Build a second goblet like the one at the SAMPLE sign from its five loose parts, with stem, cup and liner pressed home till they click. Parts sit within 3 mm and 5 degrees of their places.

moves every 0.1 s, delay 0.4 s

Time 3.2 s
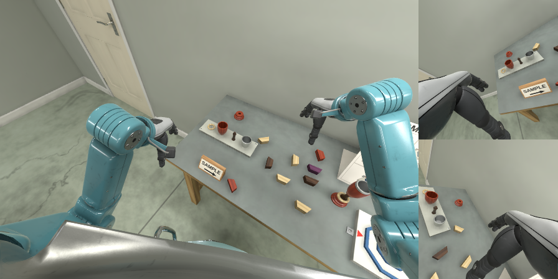C553 R582601339500600500516500599096t515488623i521606624m504606625e599594259 L471603321500600500484500401096t515512623i521394624m504394625e430609267

hold
B501502504
B505508514
B509517527
B513526540
B517533552
B520538561
B521541567
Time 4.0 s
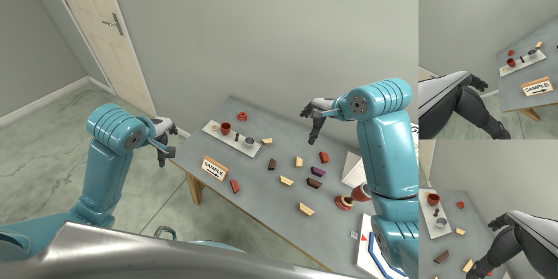C552 R582601339500600500516500599096t515488623i521606624m504606625e598594259 L471603321500600500484500401096t515512623i521394624m504394625e429609268

B522544570
B522545572
B522545571
B521542567
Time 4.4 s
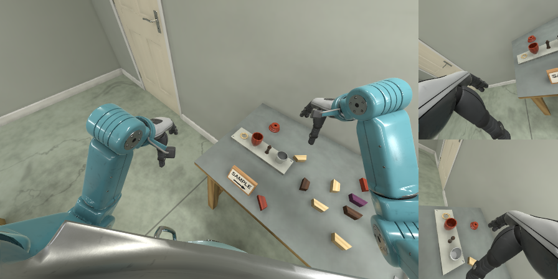C553 R582601339500600500516500599096t515488623i521606624m504606625e599594259 L471603321500600500484500401096t515512623i521394624m504394625e430609267

B519537560
B516531551
B513525540
B509517528
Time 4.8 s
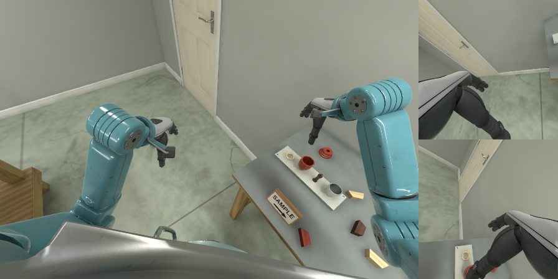C553 R583601339500600500516500599096t515488623i521606624m504606625e599594259 L471603321500600500484500401096t515512623i521394624m504394625e430609267

B505509515
hold
hold
hold
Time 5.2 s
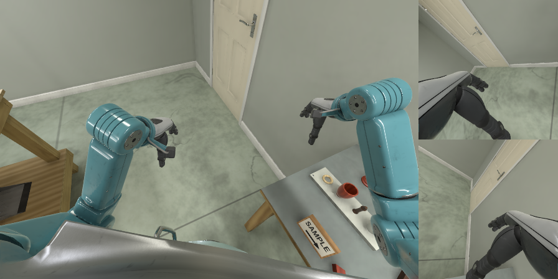C553 R583601339500600500516500599096t515488623i521606624m504606625e600594259 L472603321500600500484500401096t515512623i521394624m504394625e431609267

hold
hold
Rm500499500
Ri498500500m500485500
